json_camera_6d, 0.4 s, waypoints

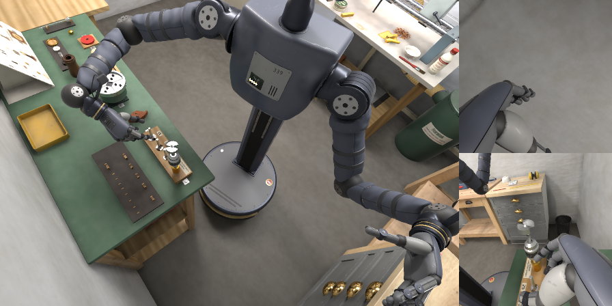R -295 -83 857, 53 6 85, 48 81 -35, 35, tips 15 12 125, 15 82 126, 6 43 72, -10 41 65, -22 39 58. L 278 197 445, -99 -11 -12, 0 -75 66, 96, tips 15 12 123, 21 -106 124, 4 -106 125, -13 -107 122, -28 -104 102. Base. Camera 962, 12 -46 -88
{"right": {"position": [-0.295, -0.083, 0.857], "rotation": [0.701, -0.589, -0.401, 0.475, 0.806, -0.353], "gripper": 0.035, "thumb": [0.015, 0.012, 0.125], "index": [0.015, 0.082, 0.126], "middle": [0.006, 0.043, 0.072], "ring": [-0.010, 0.041, 0.065], "little": [-0.022, 0.039, 0.058]}, "left": {"position": [0.278, 0.197, 0.445], "rotation": [0.162, -0.647, -0.745, 0.003, -0.755, 0.656], "gripper": 0.096, "thumb": [0.015, 0.012, 0.123], "index": [0.021, -0.106, 0.124], "middle": [0.004, -0.106, 0.125], "ring": [-0.013, -0.107, 0.122], "little": [-0.028, -0.104, 0.102]}, "base": [0.000, 0.000, 0.000]}

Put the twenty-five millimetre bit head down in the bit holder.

{"right": {"position": [-0.302, -0.135, 0.809], "rotation": [0.698, -0.591, -0.405, 0.477, 0.805, -0.353], "gripper": 0.040, "thumb": [0.016, 0.009, 0.125], "index": [0.015, 0.085, 0.126], "middle": [0.006, 0.044, 0.074], "ring": [-0.010, 0.040, 0.066], "little": [-0.021, 0.039, 0.059]}, "left": {"position": [0.278, 0.197, 0.446], "rotation": [0.162, -0.647, -0.745, 0.003, -0.755, 0.656], "gripper": 0.096, "thumb": [0.015, 0.012, 0.123], "index": [0.021, -0.106, 0.124], "middle": [0.004, -0.106, 0.125], "ring": [-0.013, -0.107, 0.122], "little": [-0.028, -0.104, 0.102]}, "base": [0.000, 0.000, 0.000]}
